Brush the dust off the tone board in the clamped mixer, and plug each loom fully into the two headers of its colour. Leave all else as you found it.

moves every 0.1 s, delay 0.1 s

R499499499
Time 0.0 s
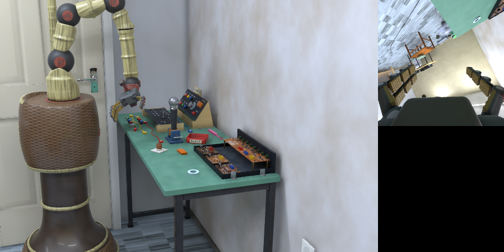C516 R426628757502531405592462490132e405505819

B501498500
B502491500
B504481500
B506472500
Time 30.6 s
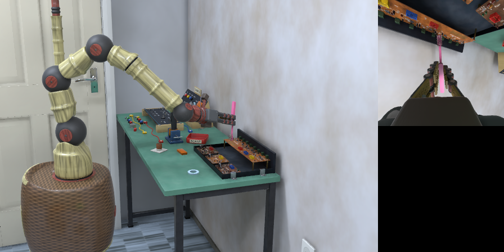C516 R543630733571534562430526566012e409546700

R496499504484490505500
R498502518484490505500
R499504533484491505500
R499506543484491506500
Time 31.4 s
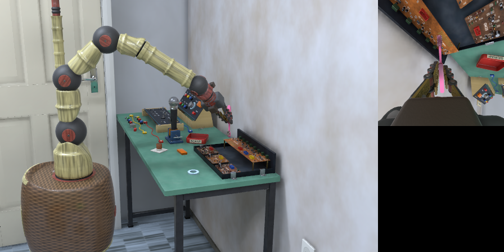C516 R542635758546571554411536529012e417540709

R497509545485490505500
R496509544485490505500
R495510542485491505500
R495510541484491505500
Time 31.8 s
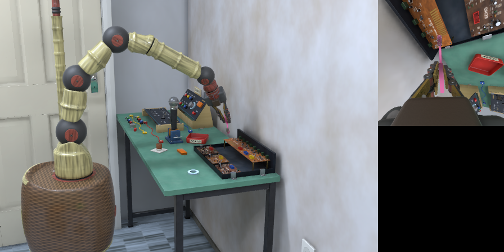C516 R540640777533585542406533508012e425541719

R495510541484491505500
R495511541485490506500
R494512540485490505500
R493512539485490505500
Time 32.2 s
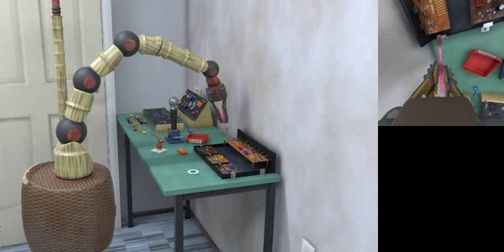C516 R539645794522595525404525488012e434548733

R493511538485491505500
R493511537485491505500
R493515533486491505500
R493519528487492505500
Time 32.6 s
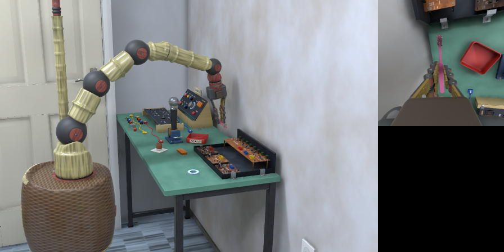C516 R536651810512599505405513471012e442560749

R495525520490494504500
R496527513493495502500
R497521505
R498511501499499500500
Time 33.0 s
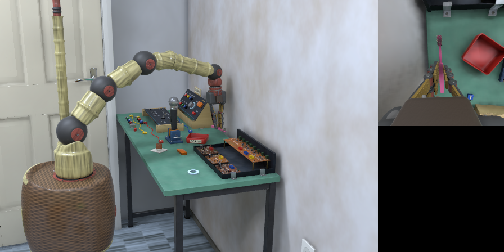C516 R535662817509599494407506463012e447571758

R498507499
R498510499
R499512499
R500511499
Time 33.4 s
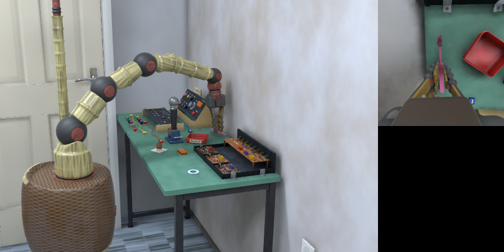C516 R535666817508599494407505463012e447573759

R499509499500500500500
R499507499499500500520
R498506499499500500500
hold
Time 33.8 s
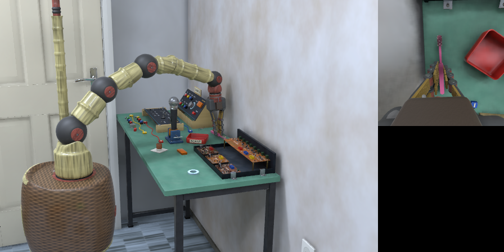C516 R535670816508600494407505463014e448574759

hold
hold
hold
hold
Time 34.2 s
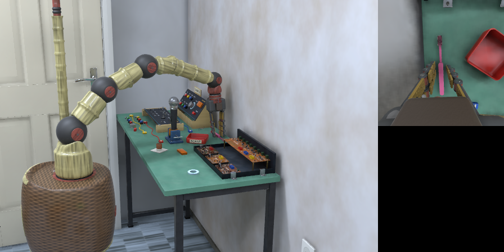C516 R535670817508599494407505463032e448574759

hold
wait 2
R499493498500497500500
R498487498500493500500
R497479496500488500500
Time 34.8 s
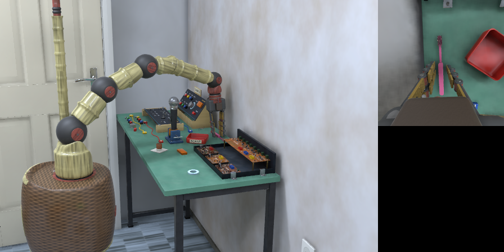C516 R535669816508599494408505460032e447573759

R496476492500485501500
R495475486501483501500
R494477481501481501500
R492480476500481502500
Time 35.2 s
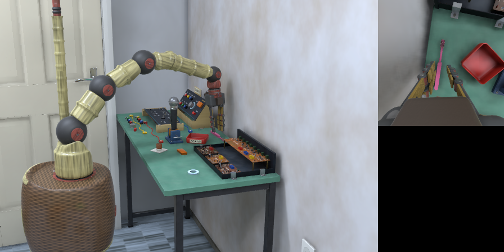C516 R533660813508600496419505441032e444565754

R491482472500481502500
R491484471500481502500
R490483471500480501500
R489485471499480501500
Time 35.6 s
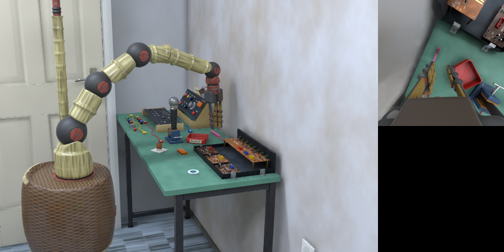C516 R529652800507600499442503419032e439557746

R487488471499481501500
R485492471499481502500
R484493471499481502500
R482494472499480502500
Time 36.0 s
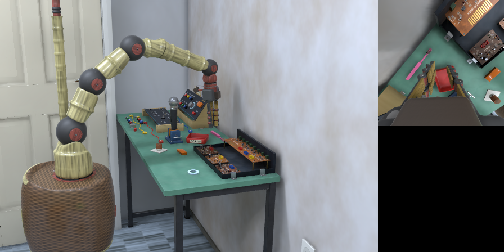C516 R524649789505600500466502406032e434549738

R481495472499481501500
R481496472499481501500
R481495471499481502500
R481496471499480502500
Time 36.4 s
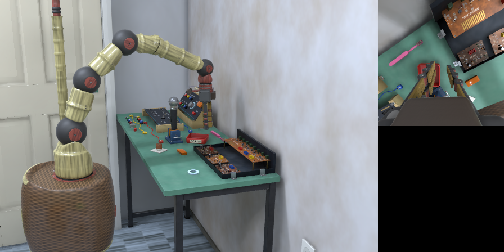C516 R517648779504600501490501400032e427543731

R481496472499480501500
R479496475498481501500
R476496478498481501500
R473497483498481501500
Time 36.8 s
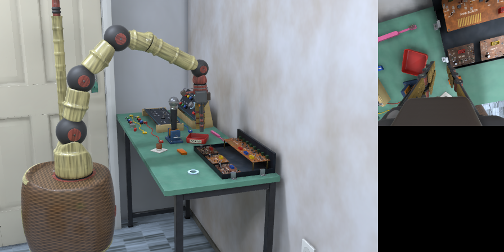C516 R509647768502600500518500402032e419538725

R470497487498481501500
R469498490498480501500
R468498491499480501500
R467498491499481501500
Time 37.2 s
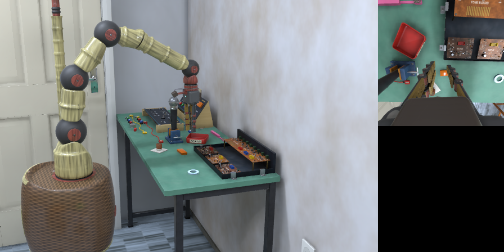C516 R495647762501600498549498413032e410534721

R467498492498481501500
R467498493498481501500
R467498494498481501500
R468499497499481501500
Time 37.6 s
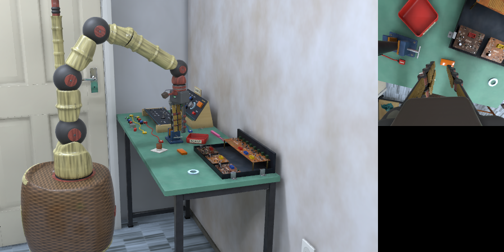C516 R482647760502600496571496429032e399531717

R468499501499480501500
R469499506498480501500
R469499510498481500500
R469500513499481500500
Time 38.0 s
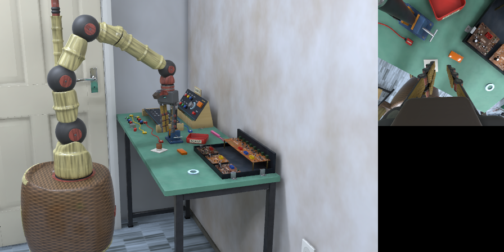C516 R471647761502600495586495449032e391529715

R470500514499481500500
R471501515499480500500
R473501516499480500500
R477503519499481501500
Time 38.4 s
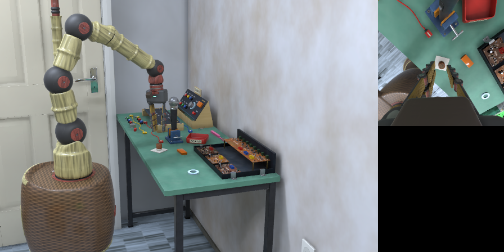C516 R459648767505600494597494475032e385529713

R482505523499481501500
R488507527499481500500
R492508529500481499500
R495508530500481499500
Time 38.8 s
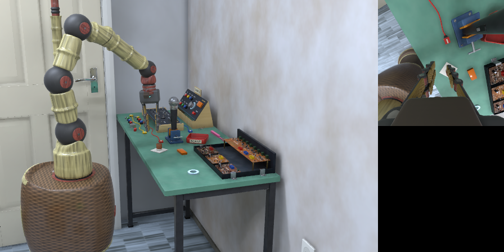C516 R452651777507599493600493503032e387529717

R497507529500481500500
R501507528500482500500
R504506527500484499500
R503505522500488499500
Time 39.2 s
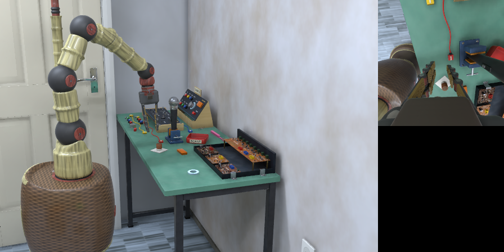C516 R452655790509599494595493529032e391531725

R502503515500492499500
R501500507501496500500
hold
hold
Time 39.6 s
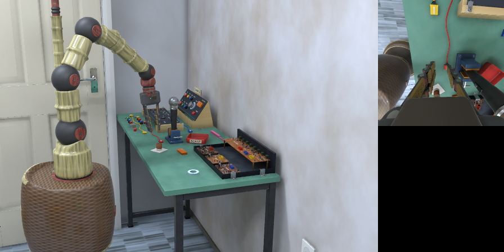C516 R453656796510599495592493539032e393532728

hold
R504506500500501499500
R509513500500503499500
R512520500500504500500
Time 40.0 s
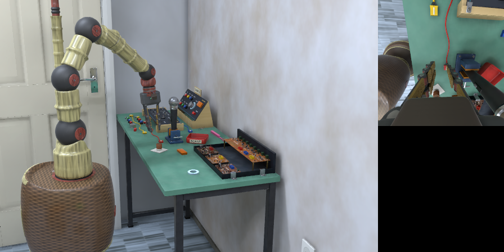C516 R455659796511599495593492537032e395533730

R513520500500504500500
R510519499500504500500
R507515498
R503511498
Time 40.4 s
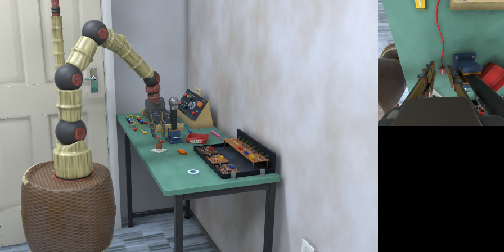C516 R459667796510599494594493532032e400537735

R501508499
R499504499
hold
R499501499500501500468
